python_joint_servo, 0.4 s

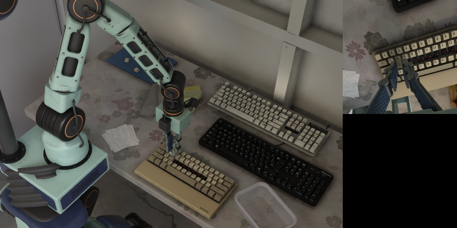R joints -1 18 -46 134 23 36 -61, 282 -217 65, 0 1 -100, -4 -100 -1, 13. Torso joints 251. Base. Camera -599 -873 1332, 56 42 -71, 60 -80 0
arm.servo_j([-0.012, 0.315, -0.803, 2.336, 0.404, 0.630, -1.059])
arm.gripper.move(0.013)
torso.move(0.251)
base.move(0.000, 0.000, 0.000)

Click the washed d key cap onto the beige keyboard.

arm.servo_j([0.075, 0.343, -0.778, 2.324, 0.423, 0.616, -1.175])
arm.gripper.move(0.000)
